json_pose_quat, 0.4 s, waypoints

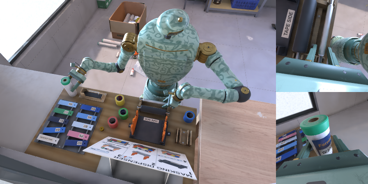R 445 -596 72, 89 -36 -26, -38 -93 0, 72. L 397 52 17, 0 -49 -87, -100 0 0, 34. Base. Camera 967 43 956, -55 -16 -82, -24 97 -3
{"right": {"position": [0.445, -0.596, 0.072], "rotation": [0.116, 0.780, -0.152, 0.595], "gripper": 0.072}, "left": {"position": [0.397, 0.052, 0.017], "rotation": [0.180, 0.684, -0.685, 0.178], "gripper": 0.034}, "base": [0.000, 0.000, 0.000]}

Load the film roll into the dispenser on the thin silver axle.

{"right": {"position": [0.445, -0.596, 0.071], "gripper": 0.046}, "left": {"gripper": 0.000}, "base": [0.000, 0.000, 0.001]}
